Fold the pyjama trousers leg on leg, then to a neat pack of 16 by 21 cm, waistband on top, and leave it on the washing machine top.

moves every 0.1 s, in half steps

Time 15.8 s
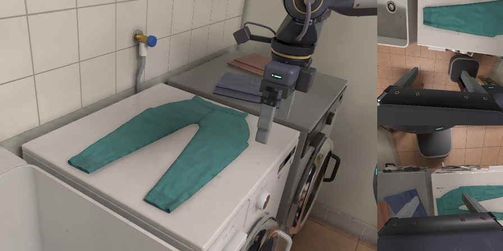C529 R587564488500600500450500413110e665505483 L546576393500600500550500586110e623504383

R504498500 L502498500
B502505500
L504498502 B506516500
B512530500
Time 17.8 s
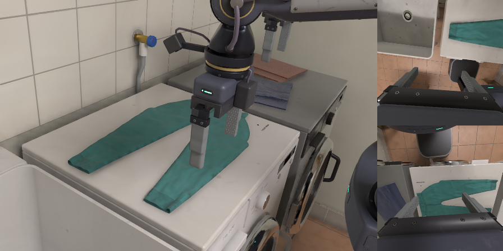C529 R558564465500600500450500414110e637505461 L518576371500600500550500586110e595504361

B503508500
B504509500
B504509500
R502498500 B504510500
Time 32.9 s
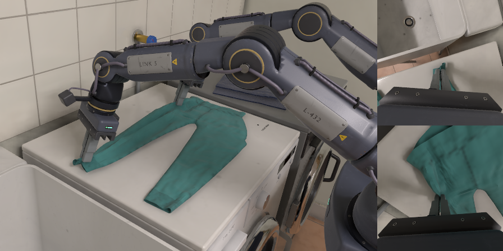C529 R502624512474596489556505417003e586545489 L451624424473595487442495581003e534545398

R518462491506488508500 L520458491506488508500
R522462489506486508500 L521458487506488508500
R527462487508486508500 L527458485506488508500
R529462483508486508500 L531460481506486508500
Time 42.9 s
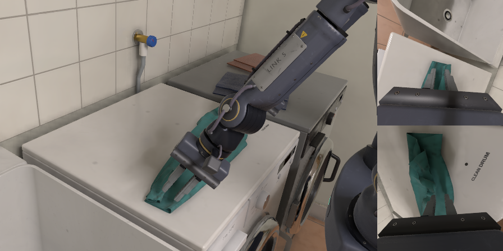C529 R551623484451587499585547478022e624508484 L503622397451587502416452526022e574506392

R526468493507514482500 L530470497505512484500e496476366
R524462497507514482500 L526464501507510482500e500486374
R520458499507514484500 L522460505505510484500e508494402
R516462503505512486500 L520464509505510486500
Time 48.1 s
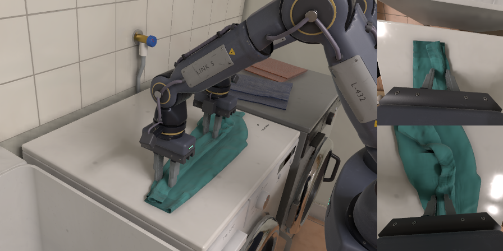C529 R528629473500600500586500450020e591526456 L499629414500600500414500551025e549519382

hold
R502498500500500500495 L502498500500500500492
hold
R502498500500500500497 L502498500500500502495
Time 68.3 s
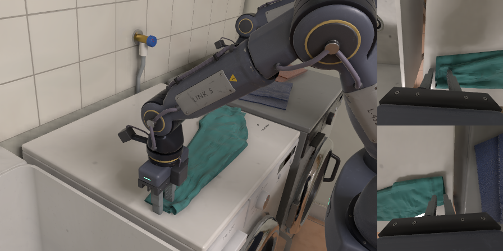C529 R547618519495600493550509586016e615521500 L499631396504600508550491586034e547520360

L508502510
L511502516
L511502516
L509502512
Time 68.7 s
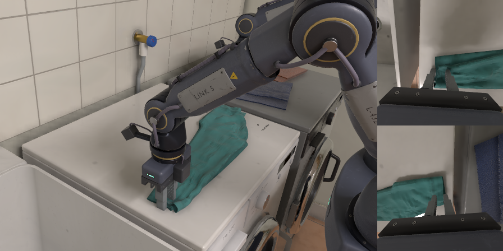C529 R547618519495600493550509586016e615521500 L501630399504600508550491586026e547520361

L504502504500500500492
hold
L502504498500500500492
hold
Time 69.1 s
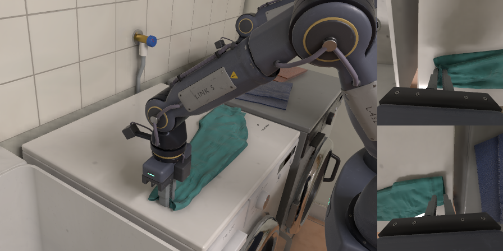C529 R547617519495600493550509586016e615521500 L501630399504600508550491586011e547520361

L502504498500500500496
hold
L504504498500500500497
hold
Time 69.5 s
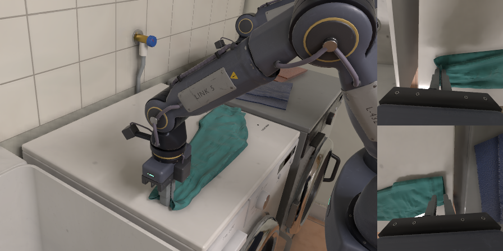C529 R547618519495600493550509586016e615521500 L501630399504600509550491586004e547520361

hold
hold
L504496502498500500500
L506492504496500502500
L506486506494500504500
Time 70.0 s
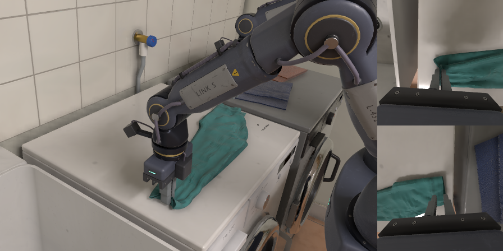C529 R547618519495600493550509586016e615521500 L501630400504600507550492586004e548519361

L506480510494500504500
L509474514494500504500
L511468516492500504500
L513464519490500504500
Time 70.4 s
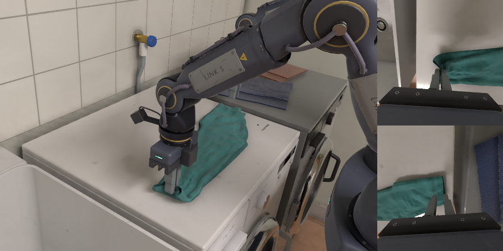C529 R547617519495600493550509586016e615521500 L503624402500600502550498586004e551516364

L515462525490500504500
L517460529490500504500
L517458533490500506500
L517460533488500507500
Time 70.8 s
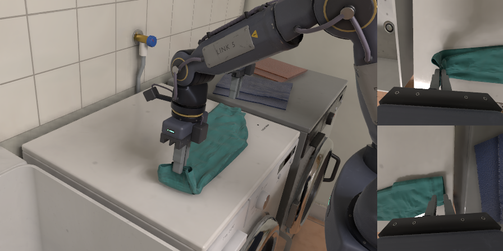C529 R547617519495600493550509586016e615521500 L506615410496600494550507586004e556512368

L519462533488500507500
L520466535490500506500
L518470535490500504500
L515476531490500504500
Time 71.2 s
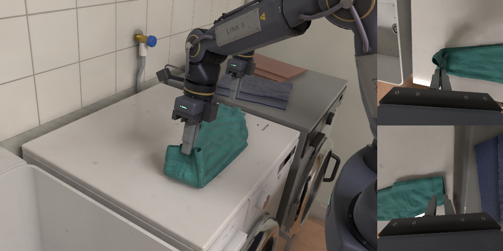C529 R547617519495600493550509586016e615521500 L510608416492599487550515585004e559510373

L515482527492500504500
L515486523494500504500
L513490519494500504500
L509494516
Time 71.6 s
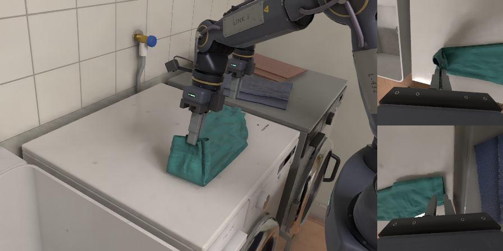C529 R547618519495600493550509586016e615521500 L513605423489598481549522584004e560510378

L506496510496500502500
L504496504
hold
hold
hold
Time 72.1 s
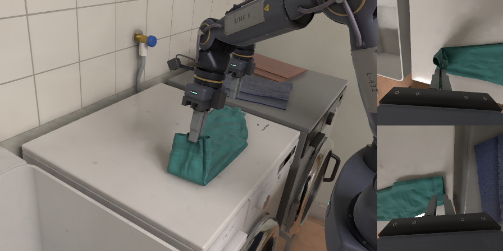C529 R547618519495600493550509586016e615521500 L513605424488597480549523584004e560510379

hold
hold
L500500498
hold
hold
L502498498
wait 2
L504504504498500500500
L506508508496500502500
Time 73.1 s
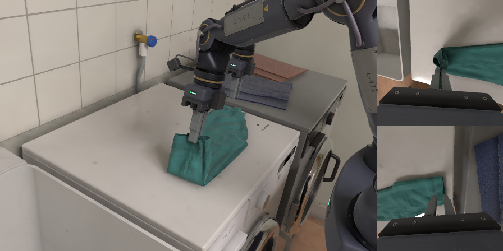C529 R547617519495600493550509586016e615521500 L513605424489597480549523584004e560510380

L509512512496500504500
L511516516494500504500
L513520521492500504500
L513522525492500504500
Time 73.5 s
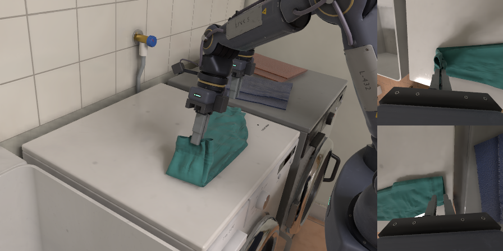C529 R547617519495600493550509586016e615521500 L515609427486596475548528583004e559512385

L515524527492500504500
L517526529490500506500
L517528531490500506500
L515528529490500506500
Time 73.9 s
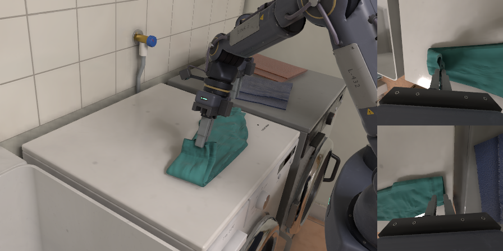C529 R547618519495600493550509586016e615521500 L518614433482594470547535581004e559515395

L515528529490500506500
L517528529490500506500
L515526527490500506500
L513524523490500504500
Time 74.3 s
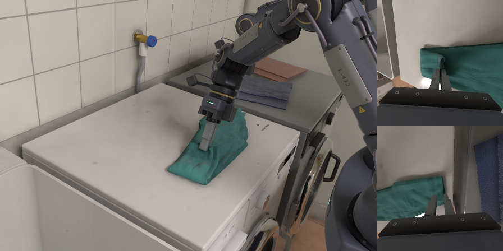C529 R547618519495600493550509586016e615521500 L521621441478590462545544578004e559520406

L513520521492500504500
L513518517494500504500
L509514514496500504500
L506508508
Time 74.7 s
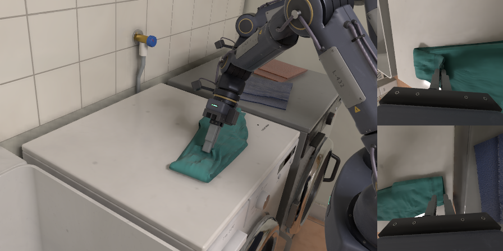C529 R547618519495600492550509586016e615521500 L524626445475587457543549575004e560524414

L504504504498500500500
hold
hold
hold
R500498498500500500525 L502498502504500500515
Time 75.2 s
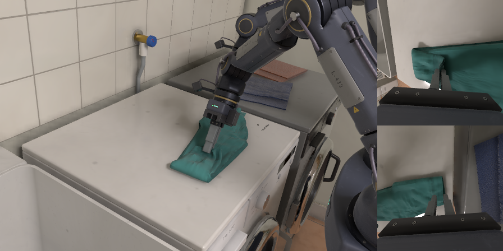C529 R547618519495600492550509586016e615521500 L524626446475587457543550575004e560525415

L504498504508502498500
L506498506516502491500
R502500498 L506498506521500487500
L506500508525500485500
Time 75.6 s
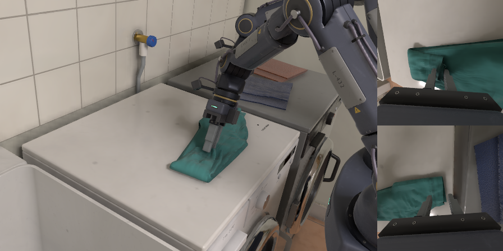C529 R547618519495600492550509586041e615521500 L525626447480592466546539579019e559523410

R502498498 L509502512527500485500
L511502516527500485500
L511500518523500487500
L513500517520500489500
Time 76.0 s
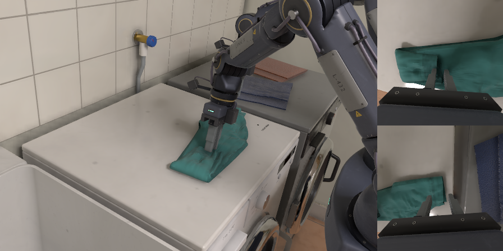C529 R547618519495600492550509586041e615521500 L527627451491598485550518585019e555521402

L513500517518500489500
L511494516514500491500
L511490512510500496500
L508488506504500498500
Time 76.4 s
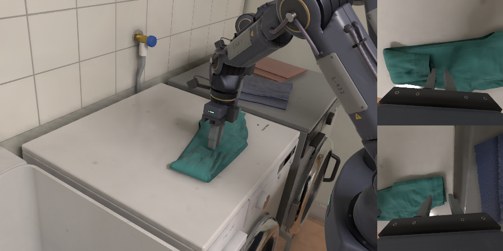C529 R547618519495600492550509586041e615521500 L529626455497600495550506586019e553521398

L504486500
L502484498
L502480496502500500500
L502478494e497494484
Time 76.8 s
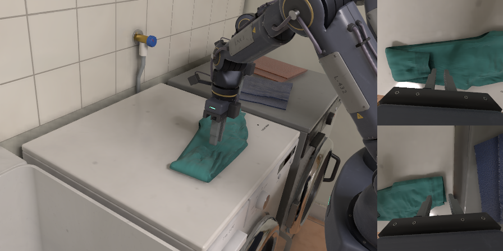C529 R547618519495600492550509586041e615521500 L530623455497600496550505586019e554519396

L502476490
L501474484
L503472482
L501472476
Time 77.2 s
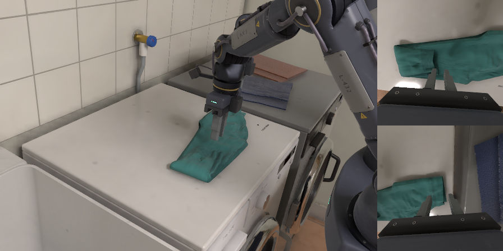C529 R547618519495600492550509586041e615521500 L530617452497600496550505586019e555516392

L499470468502500498500
L496472460
L496472454
R502500498 L496472448
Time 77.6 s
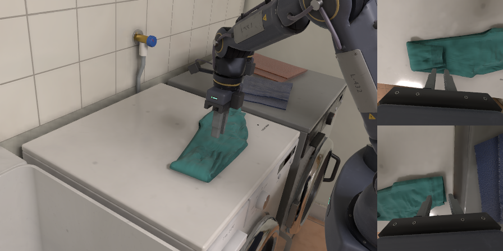C529 R547618519495600492550509586041e615521500 L529611444498600497551503586019e557512383

R502502498e500508510 L493474440
R502504498e503510514 L491478434
R502506498e501508512 L491480430502500500500
R504508496e498508510 L489480424
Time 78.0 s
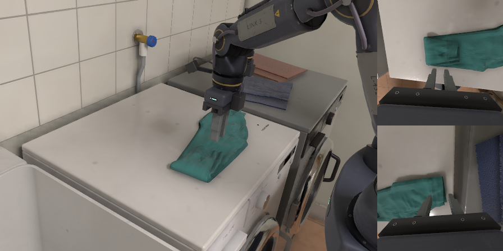C529 R547619519495600492550509586041e615522502 L527606430498600498550503586019e562508372

R504510496500502500500e500508510 L489482420
R504510498e498510510 L486486419500500498500
R504512498e498510510 L484488417
R504512496e498508508 L484490417
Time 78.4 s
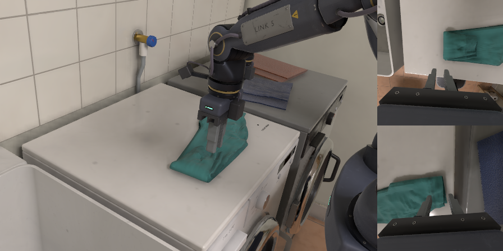C529 R548621518495600492551509586041e616523504 L523603412499600499551502586019e567506360

R504512496500502500500 L484492417500500500500
R504512496 L485494421
R504512496 L483496425502500500500
R504512498 L483496429
